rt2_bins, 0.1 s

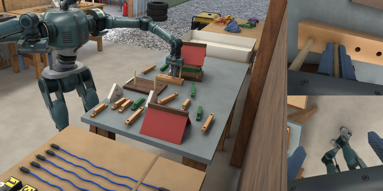R 366 -365 280, 1 0 -100, -66 -75 -1, 110. L 526 460 62, 0 1 -100, -95 -30 0, 9. Base. Camera 1476 -838 736, -60 65 -47, 72 70 4

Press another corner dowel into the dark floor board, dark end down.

0 128 128 128 128 128 128 0 128 127 142 128 128 128 255 128 128 128
